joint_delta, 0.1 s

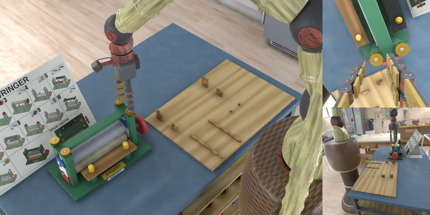R joints -16 17 37 83 0 42 129, 597 162 1092, 0 0 -100, 92 -40 0, 39. Torso joints 407. Base. Camera -245 782 2110, 52 -47 -71, -70 -71 -4

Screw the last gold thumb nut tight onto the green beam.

R499488499509499505461540 B500500500
